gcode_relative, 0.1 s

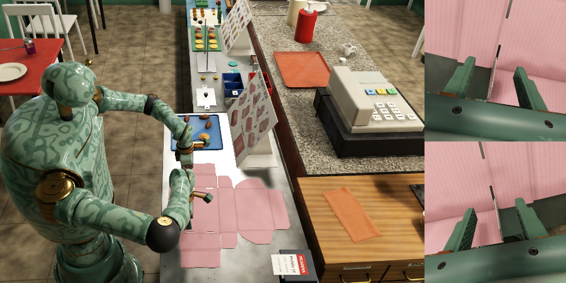R 429 -99 911, 10 0 -99, -7 -100 -1, 54. L 445 141 912, 12 -3 -99, -6 -100 2, 54. Base. Camera 393 -971 2045, 9 75 -66, 99 -10 3

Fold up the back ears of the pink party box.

T1 G91 G1 X20.5 Y-6.0 Z3.4 A0.7 B-2.3 C0.0 S65.2
T2 G91 G1 X20.8 Y2.9 Z3.8 A-1.0 B-2.5 C0.0 S65.2
